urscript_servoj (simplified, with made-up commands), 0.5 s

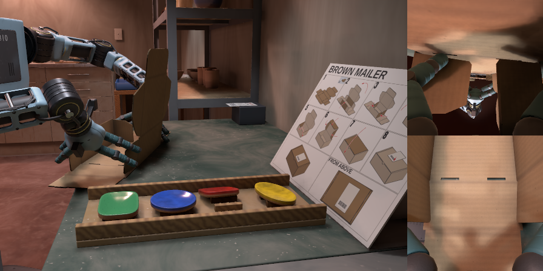R joints 49 43 -58 103 94 -69 38, 443 -45 40, -8 67 -74, 99 12 0, 112, tips 18 -95 112, 19 97 111, -19 94 113, -19 -95 113. L joints 69 80 -94 102 -37 56 -1, 408 238 26, 2 -81 -58, 99 9 -8, 112, tips 19 95 113, 19 -40 131, -19 -94 113, -19 97 110. Torso joints 582. Base. Camera 909 -804 306, -25 94 -24, 97 26 0
right: servoj([0.8485, 0.7537, -1.0073, 1.7942, 1.6394, -1.2016, 0.6693])
right: rq_move(0)
right: set_thumb([0.018, -0.095, 0.112])
right: set_index([0.019, 0.097, 0.111])
right: set_middle([-0.019, 0.094, 0.113])
right: set_ring([-0.019, -0.095, 0.113])
left: servoj([1.1998, 1.4032, -1.6440, 1.7781, -0.6536, 0.9861, -0.0183])
left: rq_move(0)
left: set_thumb([0.019, 0.095, 0.113])
left: set_index([0.019, -0.040, 0.131])
left: set_middle([-0.019, -0.094, 0.113])
left: set_ring([-0.019, 0.097, 0.110])
set_torso([0.582])
set_base([0.000, 0.000, 0.0000])

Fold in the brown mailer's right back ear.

right: servoj([0.8494, 0.7501, -1.0092, 1.7909, 1.6357, -1.2006, 0.6705])
right: set_thumb([0.019, -0.093, 0.114])
right: set_index([0.019, 0.094, 0.113])
right: set_ring([-0.019, -0.094, 0.113])
left: servoj([1.1887, 1.4038, -1.6495, 1.7888, -0.6552, 0.9548, -0.0412])
left: set_index([0.019, -0.038, 0.133])
left: set_middle([-0.019, -0.093, 0.114])
left: set_ring([-0.019, 0.077, 0.127])
